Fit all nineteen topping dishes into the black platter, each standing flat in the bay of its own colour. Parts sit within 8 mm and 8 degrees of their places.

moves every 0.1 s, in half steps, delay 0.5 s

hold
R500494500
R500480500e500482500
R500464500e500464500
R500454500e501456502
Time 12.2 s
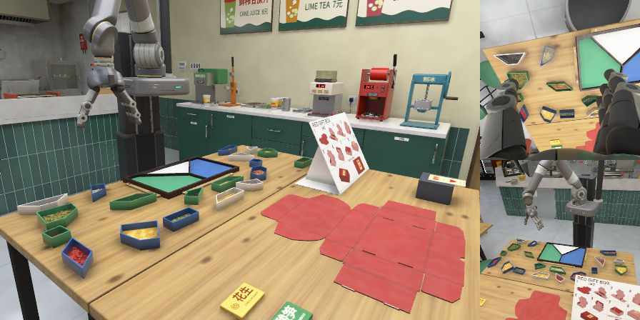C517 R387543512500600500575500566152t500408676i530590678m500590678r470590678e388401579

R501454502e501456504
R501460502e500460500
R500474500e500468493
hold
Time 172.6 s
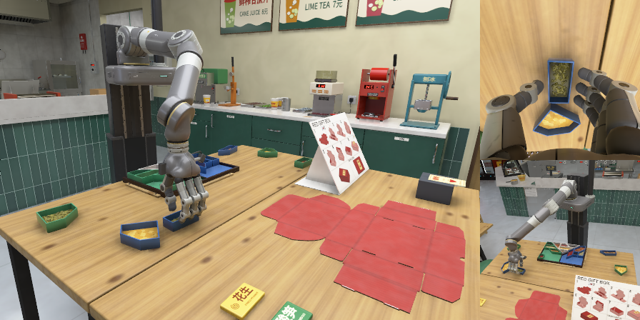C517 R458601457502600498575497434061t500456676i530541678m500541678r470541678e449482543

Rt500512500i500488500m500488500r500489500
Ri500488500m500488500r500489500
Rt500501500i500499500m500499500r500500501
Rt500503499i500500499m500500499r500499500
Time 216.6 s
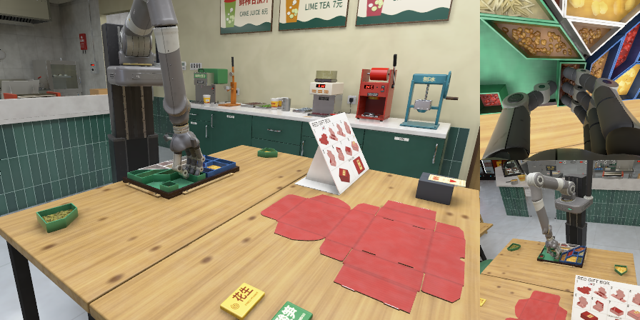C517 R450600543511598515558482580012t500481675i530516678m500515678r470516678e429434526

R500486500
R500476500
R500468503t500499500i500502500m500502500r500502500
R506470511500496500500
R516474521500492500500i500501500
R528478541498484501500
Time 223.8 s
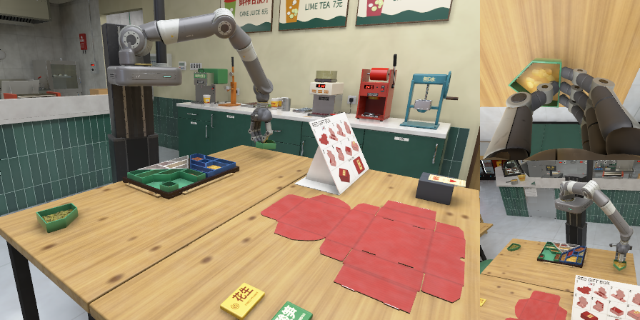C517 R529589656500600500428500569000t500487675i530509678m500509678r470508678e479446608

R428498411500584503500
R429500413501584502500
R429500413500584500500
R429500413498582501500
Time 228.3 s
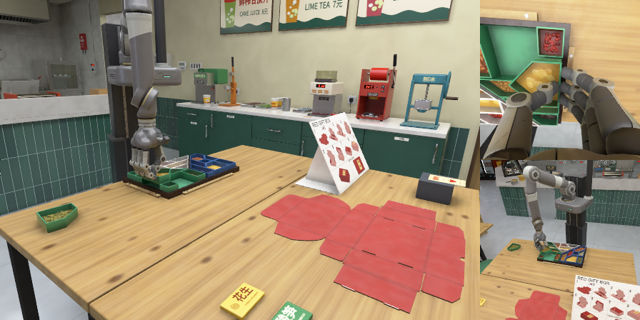C517 R418593520500600500441501419000t500487675i530509678m500509677r470508678e414425523

R497512500
R496508498
R499506498
R500504500
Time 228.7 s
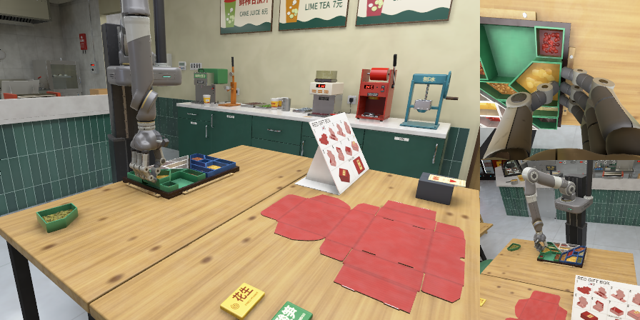C517 R418597520502600500442501419000t500487675i530509678m500509677r470508678e413430521

hold
hold
hold
hold
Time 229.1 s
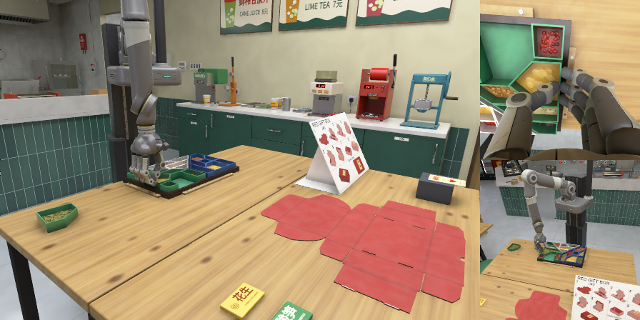C517 R418600519502600500442501419000t500487675i530509678m500509677r470508678e412432519

R500500500t500508497i500495498m500496498r500496498
Rt500501500i500499500m500499500r500499500
Rt500499500i500502500m500502500r500502500
Rt500497500i500503500m500503500r500503500
Rt500496500i500504500m500504500r500504500
Ri500504500m500504500r500504500
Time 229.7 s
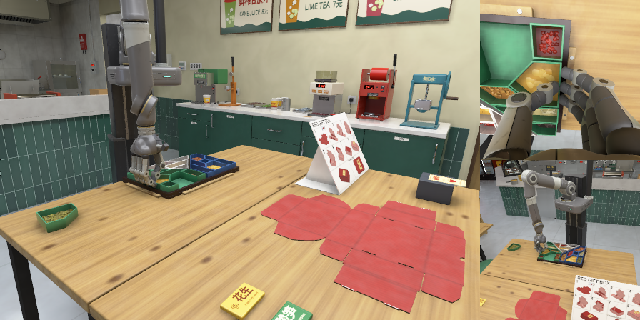C517 R418600519502600500442501419000t500487675i530509678m500509677r470508677e413432519

Ri500504500m500505500r500505500
Ri500503500r500504500
Rt500499500
Rt500499500i500502500
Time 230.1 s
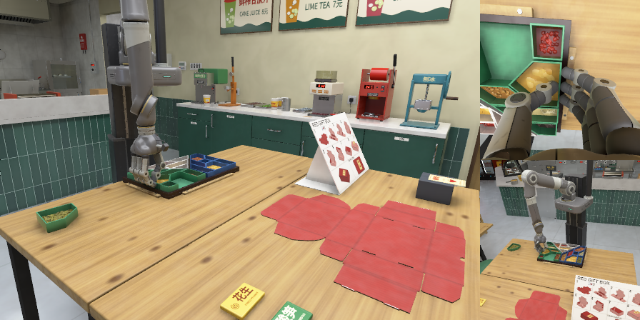C517 R418600519502600500442501419004t500484676i530512678m500512678r470511678e412432519

Ri500501500r500501500
Rt500499500
hold
hold
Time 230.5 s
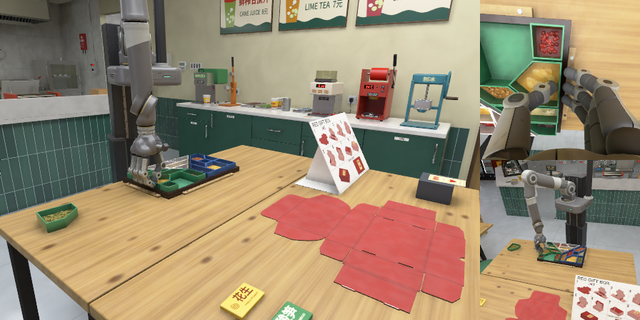C517 R418600519502600500442501419011t500482676i530517678m500516678r470516678e412432519

R500494500
R500484500
R500474500
R499466498t500498500i500502500m500502500r500502500
R492470493500506500500
R482474483500514500500
R466478468502528499500
R448480451502542499500
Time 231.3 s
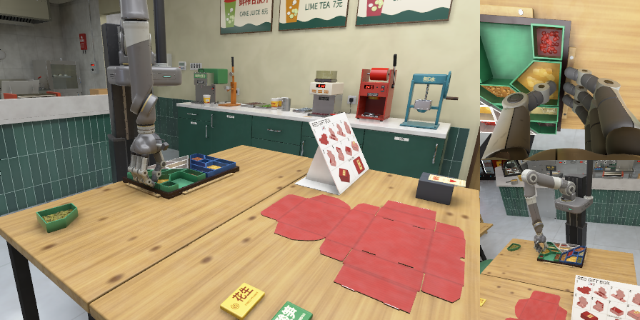C517 R418598519502600500442501419012t500481676i530517678m500516678r470517678e412429521

R428488431503558500500
R413496418503570500500
R409500413502576499500
R407500413500578500500
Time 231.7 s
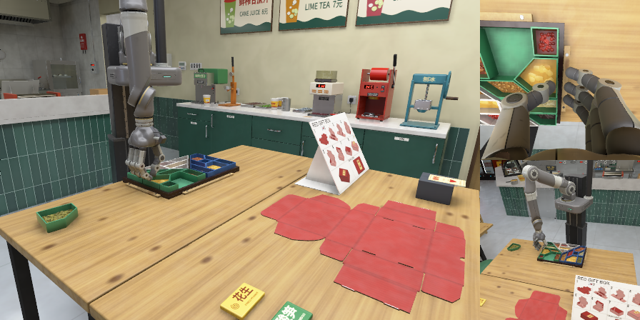C517 R415591517502600500435501424015t500479676i530518678m500518678r470518678e407423523

R408500414500576500500e461520484
R409500413500574500500e465526484
R407502413499576498500e480534483
R411508415499574498500e489546478
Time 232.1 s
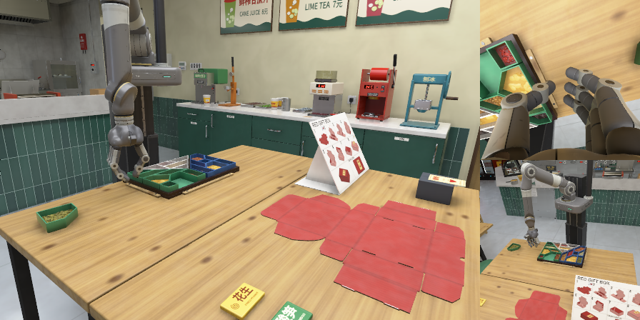C517 R399589501502600500408502461016t500479676i530519678m500518678r470519678e395424520

R419512423500566500500e490550477
R432516436498556501500
R450520453498542501500
R466522468498528501500
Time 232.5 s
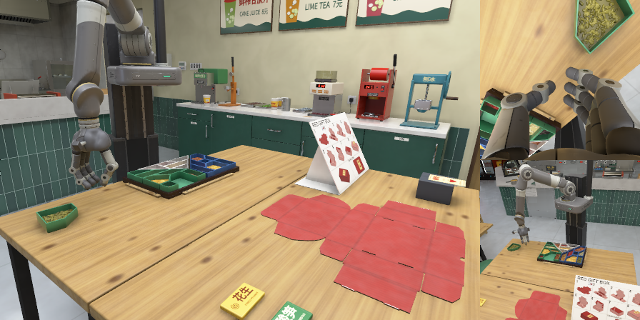C517 R378589482503600500402503519016t500479676i530519678m500518678r470519678e389430516

R484514485
R495506496497504500500
hold
hold
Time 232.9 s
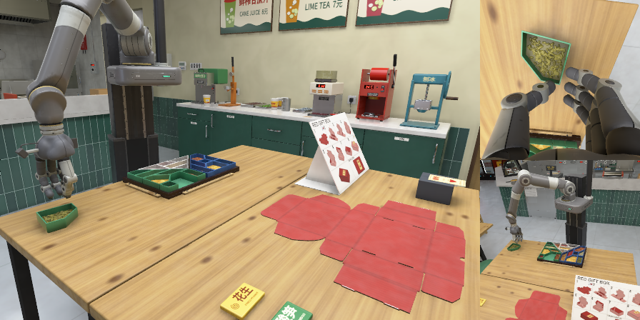C517 R362592466503600499422503562016t500479676i530519678m500518678r470519678e387441512

hold
hold
R500508500501498502500
R500518500
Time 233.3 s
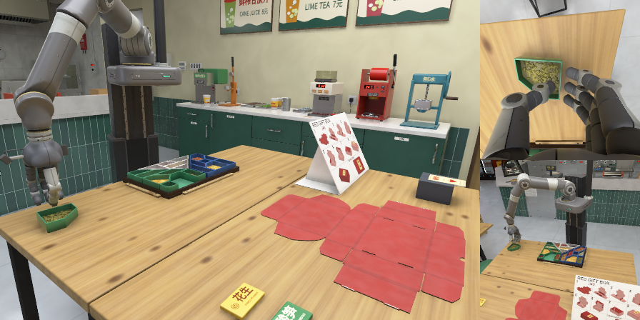C517 R358595463503600498428504569016t500479676i530519678m500518678r470519678e386444511

R500526500
R498528501
R498524501
R502516499
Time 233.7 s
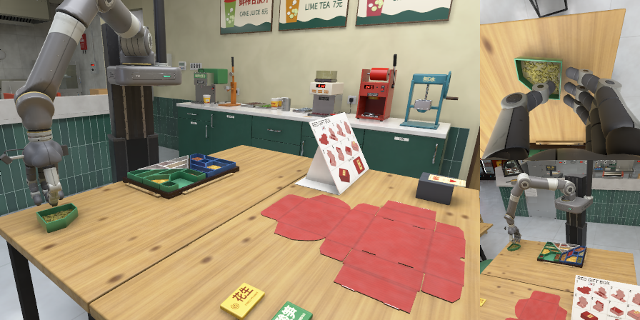C517 R358595463503600497428504569016t500479676i530519678m500518678r470519678e386444511

hold
R500502500
hold
Rt500504500i500496500m500497500r500497500
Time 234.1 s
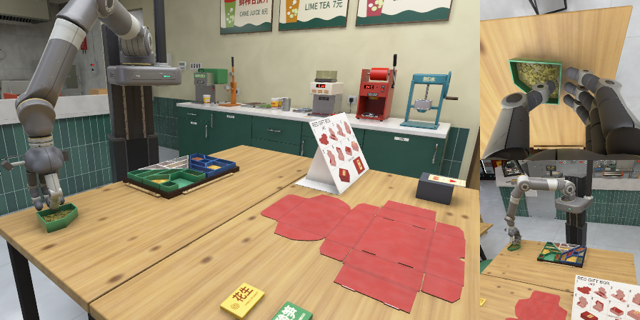C517 R358601463502600498427503569016t500479676i530519678m500518678r470519678e386449509

Rt500505500i500495500m500496500r500496500
Rt500505500i500495500m500496500r500496500
Rt500505500i500495500m500496500r500496500
Rt500505500i500495500m500496500r500496500
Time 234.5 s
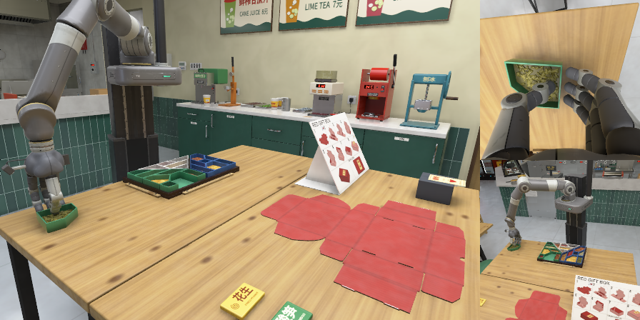C517 R358602463502600498427503569016t500479676i530519678m500518678r470519678e386450509

Rt500505500i500495500m500496500r500496500
Rt500505500i500495500m500496500r500496500
Rt500499500i500500499m500496500r500495500
Rt500501499i500498499m500499500r500500501
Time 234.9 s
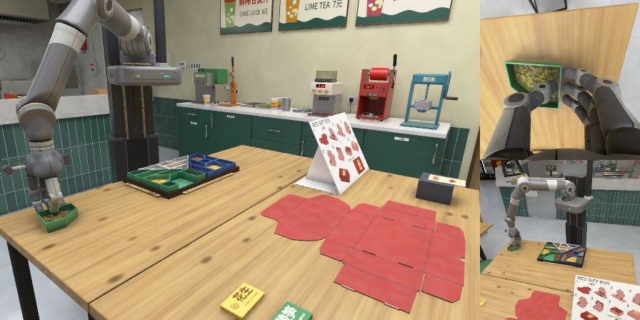C517 R358602463502600498427503569008t500484676i530514678m500515678r470515678e386450509

Rt500508497i500495498m500497499r500498499
Rt500515493i500492497m500495497r500495497
Rt500519491i500490496m500492496r500492496
hold
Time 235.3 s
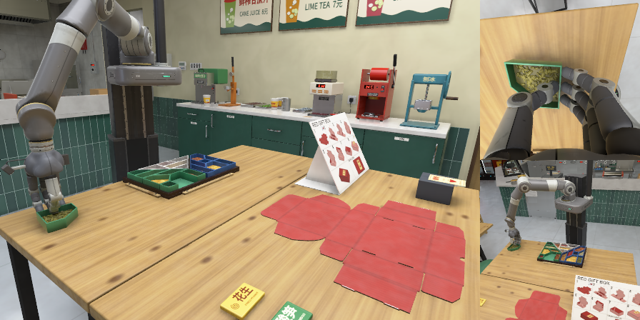C517 R358602463502600498427503569001t500486677i530511678m500510678r470510678e386450509

Rt500517492
hold
hold
R500486500
R500470500
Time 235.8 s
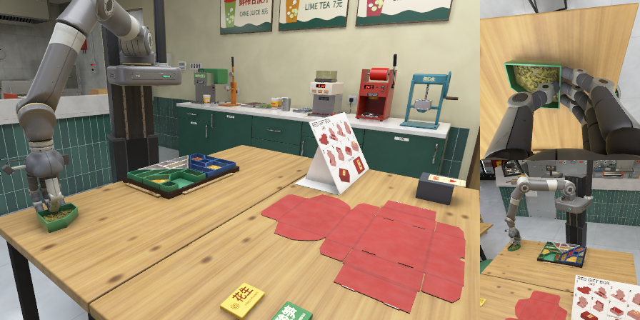C517 R358603463502600498427503569000t500489675i530509678m500510678r470510678e386450509

R500450500
R501438502
R508450507500494500500
R517474512500484500500
R533486520500468500500
R548488531500452500500
